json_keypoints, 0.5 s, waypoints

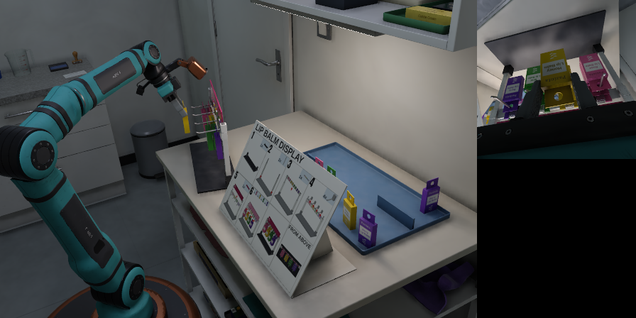R 458 171 217, 39 -18 -90, 42 91 0, 45. Base. Camera -151 -1142 809, 46 74 -49, 82 -56 -8
{"arm": {"points": [411.4, 193.1, 325.1, 443.9, 141.9, 216.6, 471.3, 200.9, 216.5]}, "base": [0.0, 0.0, 0.000]}

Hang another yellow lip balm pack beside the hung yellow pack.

{"arm": {"points": [420.6, 199.0, 284.4, 453.5, 149.2, 175.6, 480.1, 206.6, 175.8]}}
